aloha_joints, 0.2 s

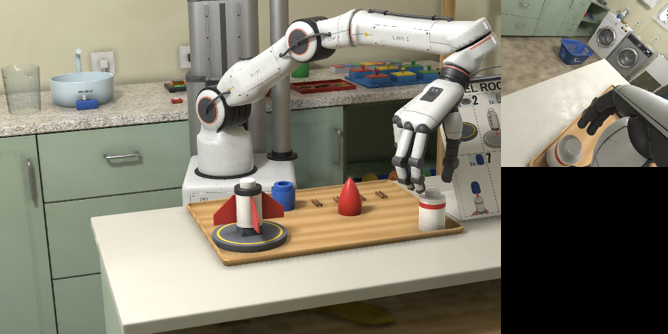R joints -49 50 42 -76 118 63, 622 440 112, 0 1 -100, 57 -82 -1, 66, tips 21 23 177, 34 110 178, 9 110 178, -14 57 94, -31 56 84. Torso joints 368. Base. Camera 2207 110 602, -96 -2 -28, -1 100 -3
[-0.852, 0.879, 0.733, -1.320, 2.065, 1.098, 0.48, 0.021, 0.023, 0.177, 0.034, 0.110, 0.178, 0.009, 0.110, 0.178, -0.014, 0.057, 0.094, -0.031, 0.056, 0.084, 0.368, 0.000, 0.000, 0.000]

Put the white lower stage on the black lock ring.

[-0.852, 0.812, 0.845, -1.255, 1.923, 1.114, 0.47, 0.021, 0.024, 0.176, 0.033, 0.109, 0.178, 0.009, 0.109, 0.178, -0.014, 0.057, 0.093, -0.031, 0.056, 0.084, 0.368, 0.000, 0.000, 0.000]
